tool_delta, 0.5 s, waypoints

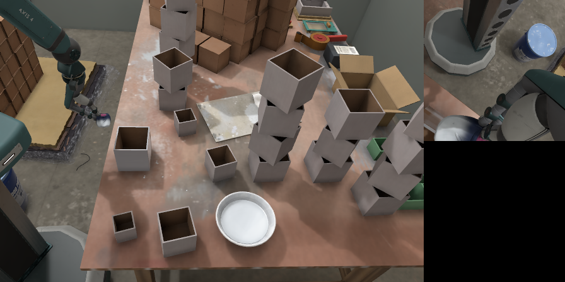R -330 746 756, 60 80 -1, -80 60 1, 0, tips 12 36 124, 23 45 124, 5 49 126. Base. Camera 1709, 6 74 67, 100 -8 0

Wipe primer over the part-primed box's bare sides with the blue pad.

R529502528500502502500t505517494i496492497m500493496 B500500500
